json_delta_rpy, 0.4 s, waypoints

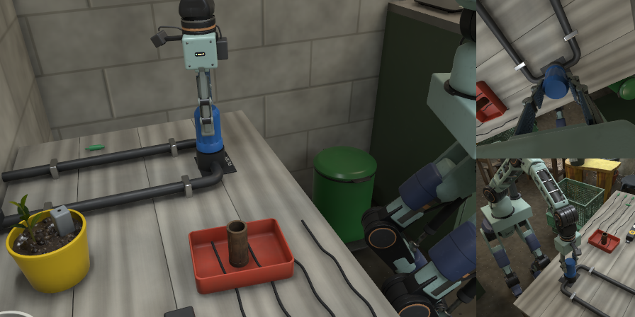R 614 83 114, 0 0 -100, 9 -100 0, 51. Base. Camera 499 890 497, 6 -86 -51, -100 -4 -5

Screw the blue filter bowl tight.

{"arm": {"position": {"x": 0.0, "y": -0.2, "z": -0.7}, "rotation": {"roll": 0.0, "pitch": 0.0, "yaw": -0.2}, "grip": 0.47}}
